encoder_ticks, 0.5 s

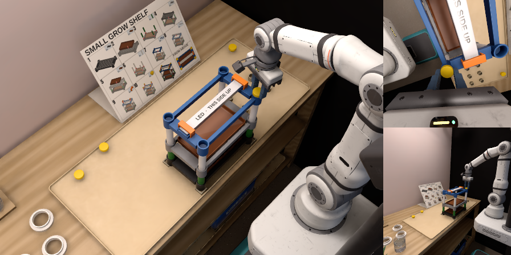R joints 14 -5 125 0 59 90, 389 -84 287, 1 0 -100, 97 -26 1, 31. Torso joints 481. Base. Camera -27 625 1286, 39 -40 -83, -71 -70 0
2212,1988,3475,2049,2725,3076,31,481,0,0,2048

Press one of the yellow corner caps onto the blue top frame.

2215,1986,3473,2053,2734,3071,44,480,0,0,2048
